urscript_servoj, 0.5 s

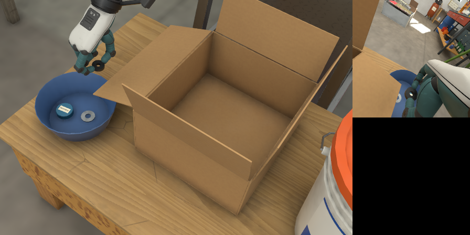R joints 16 76 2 106 -7 -38 -1, 819 -198 517, -1 3 -100, 99 -13 -2, 13, tips 17 27 107, 17 64 108, 7 45 63, -10 43 56. Camera 1256 289 1197, -51 -32 -80, -58 81 5
servoj([0.2732, 1.3246, 0.0417, 1.8523, -0.1167, -0.6596, -0.0250])
rq_move(221)
set_thumb([0.017, 0.027, 0.107])
set_index([0.017, 0.064, 0.108])
set_middle([0.007, 0.045, 0.063])
set_ring([-0.010, 0.043, 0.056])

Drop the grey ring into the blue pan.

servoj([0.2001, 1.4868, -0.0237, 1.6204, 0.2352, -0.6046, 0.0279])
rq_move(255)
set_thumb([0.017, 0.030, 0.105])
set_index([0.019, 0.056, 0.104])
set_middle([0.006, 0.045, 0.063])
